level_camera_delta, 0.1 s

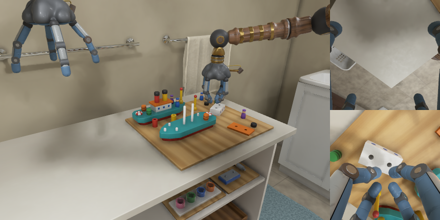R 238 415 1041, 0 100 -1, -77 -1 -64, 26, tips 0 -23 179, 23 0 179, 0 23 179, -23 0 179. L -317 153 680, 0 100 0, 85 0 53, 195, tips 0 110 179, 110 0 179, 0 -110 179, -110 0 179. Camera 501, 0 42 91, 100 0 0

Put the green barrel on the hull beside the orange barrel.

R520509549501500500501i500500500m500500500r500500500 L500500500500500500500
